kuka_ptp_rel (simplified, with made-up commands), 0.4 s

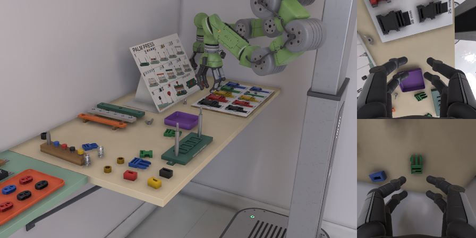R joints 23 31 33 31 28 -109 -4, 605 -457 64, 4 -15 -99, 97 26 0, 41, tips 18 -29 147, 18 29 146, -18 29 146, -18 -29 147. L joints -26 -58 96 72 57 -142 66, 338 65 131, -1 -2 -100, -96 28 0, 39, tips 18 29 147, 18 -27 146, -18 -25 146, -18 25 146. Torso joints 723. Base. Camera -291 1636 657, 41 -84 -37, -89 -45 4

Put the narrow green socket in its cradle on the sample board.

R: PTP_REL {A1 -0.01, A2 -0.25, A3 0.23, A4 0.16, A5 0.06, A6 -0.15, A7 0.07}
R: GRIP(41.8)
L: PTP_REL {A1 20.89, A2 13.63, A3 -3.96, A4 -7.65, A5 6.45, A6 -5.95, A7 -27.93}
L: GRIP(34.3)
L: SET_thumb({thumb_x 0.0, thumb_y -2.7, thumb_z 0.0})
L: SET_index({index_x 0.0, index_y 0.9, index_z 0.6})
L: SET_middle({middle_x 0.0, middle_y 1.3, middle_z 0.3})
L: SET_ring({ring_x 0.0, ring_y -1.8, ring_z -0.2})
